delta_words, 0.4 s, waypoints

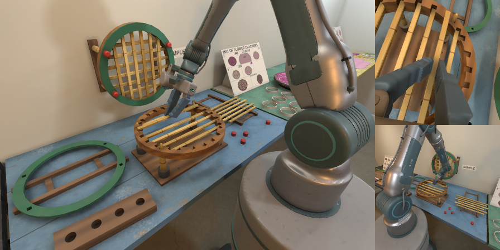R -71 375 665, -41 86 -30, -64 -3 77, 11. Base. Camera 516, 0 54 84, 100 0 0

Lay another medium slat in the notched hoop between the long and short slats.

R down 12 tipaway 0 close 11 B500500500
